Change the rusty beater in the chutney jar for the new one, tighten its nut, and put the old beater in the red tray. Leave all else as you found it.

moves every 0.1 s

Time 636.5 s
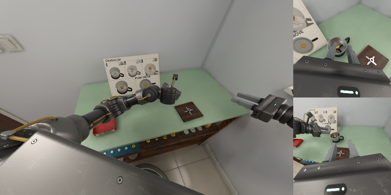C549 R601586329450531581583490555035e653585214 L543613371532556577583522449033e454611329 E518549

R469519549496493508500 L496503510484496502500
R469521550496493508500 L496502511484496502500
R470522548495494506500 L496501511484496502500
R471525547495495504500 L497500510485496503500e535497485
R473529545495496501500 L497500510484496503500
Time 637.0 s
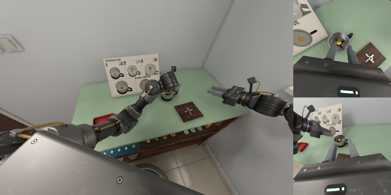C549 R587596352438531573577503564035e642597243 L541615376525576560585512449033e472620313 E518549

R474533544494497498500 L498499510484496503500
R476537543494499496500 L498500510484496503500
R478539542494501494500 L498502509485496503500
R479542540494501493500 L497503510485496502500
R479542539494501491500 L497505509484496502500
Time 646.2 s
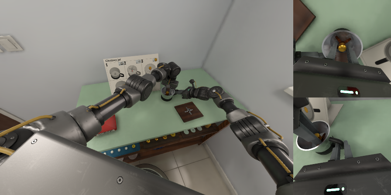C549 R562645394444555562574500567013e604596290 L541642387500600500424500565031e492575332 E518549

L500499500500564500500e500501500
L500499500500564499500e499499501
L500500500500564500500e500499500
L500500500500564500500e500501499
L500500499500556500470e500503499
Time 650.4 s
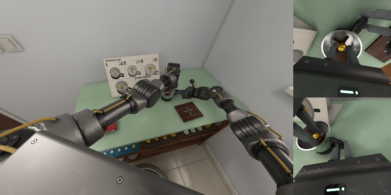C549 R562645394444555562574500567013e604596290 L542642387500600499552500415033e500578325 E518549

L500500500500564500500
L499500500500564500500
L499500500500564499500
L499500500499563499500
L500500500499563499500
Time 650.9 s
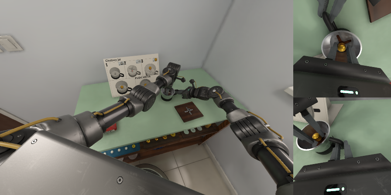C549 R562645393444555562574500567013e604596290 L542642387499600500461500408030e495586325 E518549

L500499501500563500500
L500500500500564499500
L500500500499564499500e493488510
L499500500499563500500
L499499500499563500500
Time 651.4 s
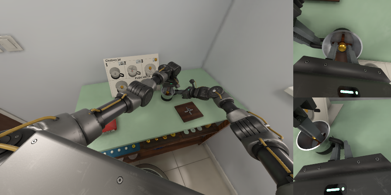C549 R562645394444555562574500567013e604596290 L542642387499600500401499487030e492582329 E518549

L500499499499564500500
L500499499499564499500
L500500499500563499500e499490504
L499500500500563499500e499498502
L500500500500563500500e500500500
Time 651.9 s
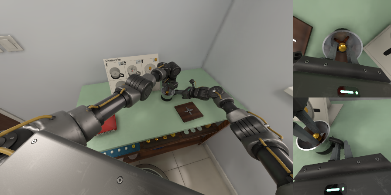C549 R562645394444555562574500567013e604596290 L542642387500600500448500585030e491575332 E518549

L500500500500564500500e501501500
L500499500500564500500e501500500
L499500500499564500500e500501499
L499500500500556500470e500503499
L500500500500518500500e500511496
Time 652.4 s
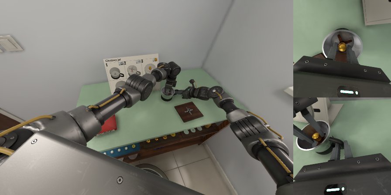C549 R562645393444555562574500567013e604596290 L542642387500600500541500591024e492575332 E518549

L500500500500474500500
L500499500500444500500
L500499500500436500500
L500499499501435500500
L500499499501436501500
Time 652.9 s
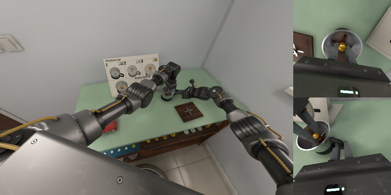C549 R561645393443555562574500568013e604596289 L542642387500600500456500590023e492584328 E518549

L500499499501436501500
L500499499500436500500
L500499499500436500500
L500499499500436501500
L501499499500436501500
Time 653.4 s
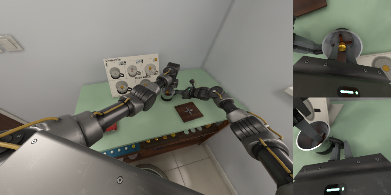C549 R562645393443555562574500568013e604596289 L542642387500600499400500507023e496585325 E518549

L500499499501435501500
L500499499501436501500
L500499499500436501500e509481500
L500499499500436501500e505487501
L500499500500437501500e501496500
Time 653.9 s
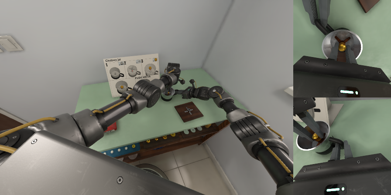C549 R562645393443555561574500568013e604596290 L542642387500600500444500417023e500578324 E518549

L500499500500437501500e500499500
L500499500500436500500e500500500
L501499500501436500500e501500499
L501499500501435501500e500501499
L501499500501436501500
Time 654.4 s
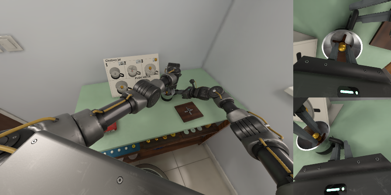C549 R562645393444555562574500568013e604596289 L542642387500600499534499406023e500577324 E518549

L500499500501440500500e503492502
L500499500501459500500
L500499500501481500500
hold
hold
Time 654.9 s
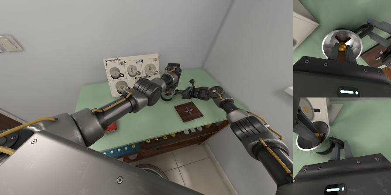C549 R562645393444555562574500568013e604596289 L542642387500600499580500440023e501575324 E518549

hold
L500499500500523500510
L500499500500547500507e494516499
L500499500500563500500
L500500500500564500500
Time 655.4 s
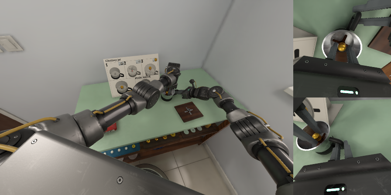C549 R562645394444555562574500567013e604596290 L542642387500600499533500406030e499580324 E518549

L499501500500563500500
L499501500500564499500
L499500500500564499500
L499500500499564499500
L499500500499563500500
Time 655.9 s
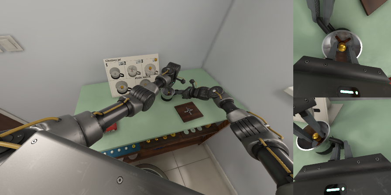C549 R562645394444555562574500567013e604596290 L542642387500600500435499424030e494586325 E518549

L500500500499563500500
L500499500500563499500
L500499500499563499500e494486510
L499500500499564499500e495480512
L500499500499563500500
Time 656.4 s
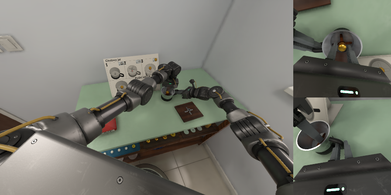C549 R562645393444555562574500567013e604596290 L542642387499600500400499509030e492581330 E518549

L500500499500563500500
L500499499500563499500e499487505
L499500499499564499500e499496502
L499499501499563500500e500501499
L499500500500564500500
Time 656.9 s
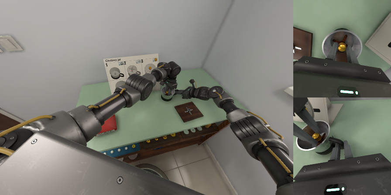C549 R562645393444555562574500567013e604596290 L542642387500600499466500594030e492575332 E518549

L500500500500564500500e500499500
L499500500500564500500e500500500
L500500500500556500470e500503499
L500500500500518500500
L500500500500474500500e500517494
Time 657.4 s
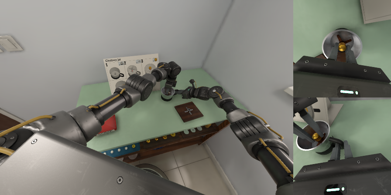C549 R562645393444555562574500567013e604596290 L542642387499600500536501593023e492575332 E518549

L500500500500444500500
L500500500500436500500
L500500500500435500500
L500500499501435500500
L500500499501435500500
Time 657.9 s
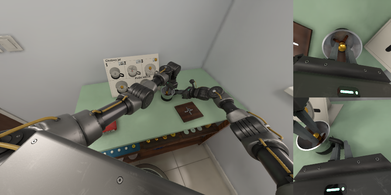C549 R562645393444555562574500567013e604596289 L542642387500600499439500579023e493584327 E518549

L500500499501435500500
L500500499500436500500
L500499499500436501500
L500499499500436501500
L500499499500436501500
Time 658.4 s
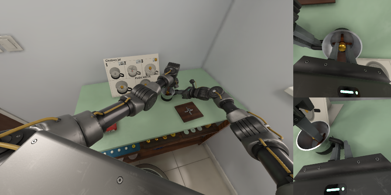C549 R562645393443555562574500568013e604596289 L542642387500600499401500486023e496584324 E518549

L500500499500436501500
L500500499500436501500e509481500
L500500499501436501500e505491501
L500500499500436501500e502497499
L501500499500435500500e501499500
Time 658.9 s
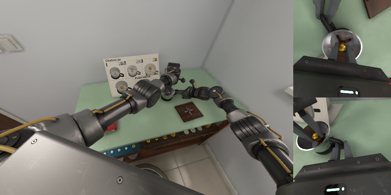C549 R562645393443555562574500568013e604596289 L541641387500600499462499407023e500578324 E518549

L501500499500435500500e500499500
L501500499501436500500e501501499
L501500500501437501500e500500500
L501500500500437501500
L500499500500440500500e503489501
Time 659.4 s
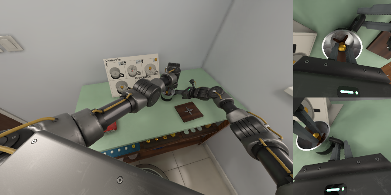C549 R562645394444555562574500567013e604596290 L542642387500600499561499421023e500576325 E518549

L500500500501459500500
hold
hold
hold
L500500500500523500510
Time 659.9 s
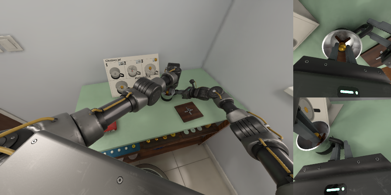C549 R562645393444555562574500567013e604596289 L542642387500600499579500438023e501575325 E518549

L500500500500546500507
L500500500500562500500e493521497
L500500500500564500500
L500500500500564500500
L500499500500564499500
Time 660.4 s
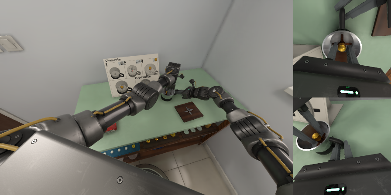C549 R562645393444555562574500567013e604596290 L542641387499600500503500400030e498582324 E518549

L499500500500564499500
L499500500500563499500
L499500500499564500500
L499500500499564500500
L500499500499563500500e493490509
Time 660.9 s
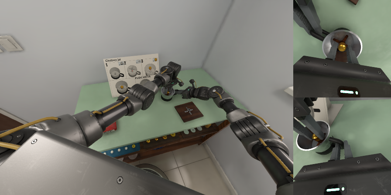C549 R562645393444555562574500567013e604596290 L542641387499600500409499458030e494585326 E518549

L500500499500563499500
L500499500499563499500
L500500500499564499500
L500499500499564500500
L500500499500564500500e499483506
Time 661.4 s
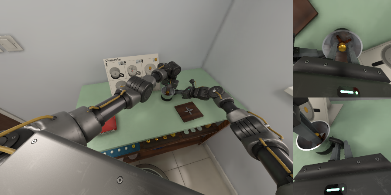C549 R562645393444555562574500567013e604596290 L542642387499600500412500548030e492577331 E518549

L500499500500564500500e500490503
L499500500499564499500e499498501
L499499500499563500500e500499500
L499500500500564500500e500501500
L500500500500564500500e500502499
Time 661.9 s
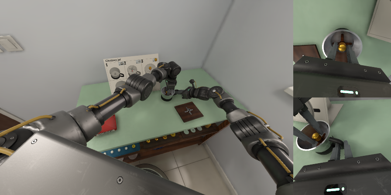C549 R562645393444555562574500567013e604596290 L542642387500600500508500600030e492575332 E518549

L500500500500557500470
L500499500500517500500
L500499500500474500500e500513496
L500500500500444500500
L500500500500436500500
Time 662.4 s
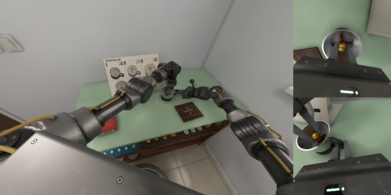C549 R562645393444555562574500567013e604596289 L542641387499600499497501600023e492579330 E518549

L500500499501435500500
L500500499501435500500
L500500499501435500500
L500500499500436500500
L500500499500437500500
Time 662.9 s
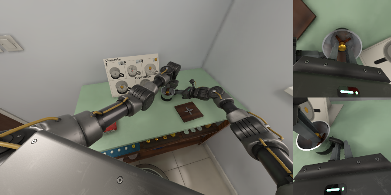C549 R562645393443555562574500567013e604596289 L542641387500600499417500556023e494586326 E518549

L500500499500436501500
L500500499500435501500
L500500499500436501500
L500500499501436501500
L500500499501436501500
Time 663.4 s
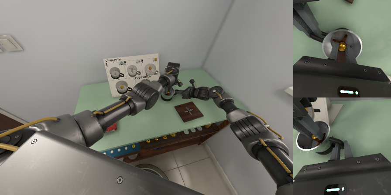C549 R562645393443555562574500567013e604596289 L542641387500600500415500448023e498581324 E518549

L500500499500435501500e507485500
L501500499500435501500e503491500
L500500499500435501500e501497500
L500500499500436500500e501499500
L501500499500436500500e500500500
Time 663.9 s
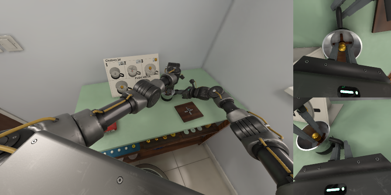C549 R562645393444555562574500568013e604596290 L541641387500600499504499400023e500577324 E518549

L501500500500437500500e500498501
L501500500500436500500
L501500500501440500500e503493500
L501500500501459501500
L500500500501481501500e500504500
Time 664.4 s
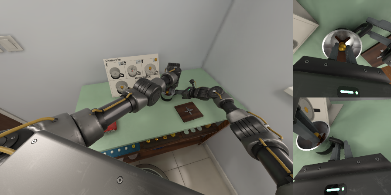C549 R562645393443555562574500568013e604596289 L542641387500600499579500438023e501575325 E518549

hold
hold
hold
L500500500500524500510
L500500500500547500507
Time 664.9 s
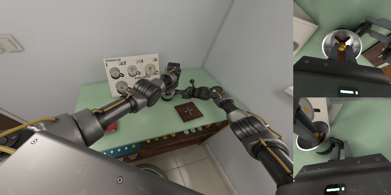C549 R562645394444555562574500567013e604596290 L542641387500600499568500427031e500576325 E518549

L500500500500562500500
L500500500500563499500
L500500500500564499500
L499500500500564499500
L499500500500563500500
